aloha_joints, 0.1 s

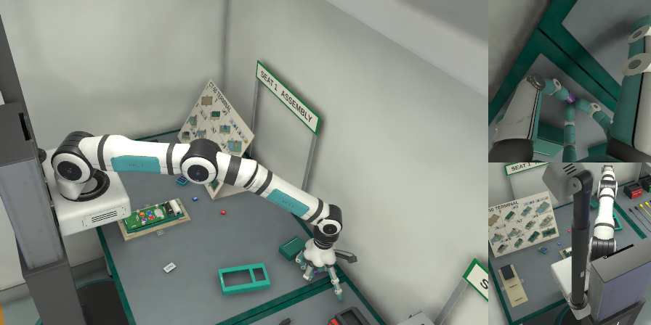R joints 35 76 42 0 63 157, 656 -422 4, 0 0 -100, -98 21 0, 18, tips 0 -16 132, 113 -36 129, 10 14 132, -10 14 133, -113 -37 129. Torso joints 697. Base. Camera -34 -1048 1182, 40 66 -64, 88 -47 7
[0.617, 1.325, 0.724, -0.001, 1.091, 2.739, 0.11, 0.000, -0.016, 0.132, 0.113, -0.036, 0.129, 0.010, 0.014, 0.132, -0.010, 0.014, 0.133, -0.113, -0.037, 0.129, 0.697, 0.000, 0.000, 0.000]

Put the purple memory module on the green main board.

[0.617, 1.326, 0.724, -0.001, 1.092, 2.739, 0.06, 0.000, -0.012, 0.132, 0.113, -0.036, 0.129, 0.007, 0.010, 0.132, -0.007, 0.010, 0.133, -0.113, -0.036, 0.129, 0.697, 0.000, 0.000, 0.000]
